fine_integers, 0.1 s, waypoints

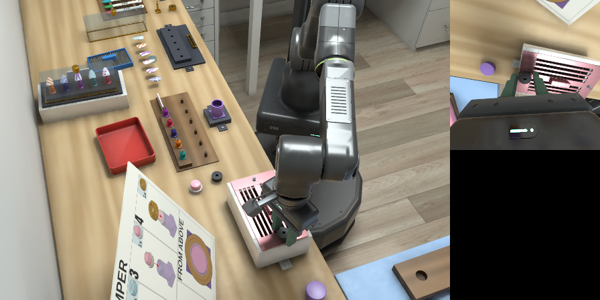R 683 19 86, 1 0 -100, -65 -76 0, 34. Camera 1238 26 932, -65 -15 -74, -24 97 1
68266,1946,8642,29479,-10844,112,3367

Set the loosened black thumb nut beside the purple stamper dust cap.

68255,1948,8555,24205,-19981,82,3448
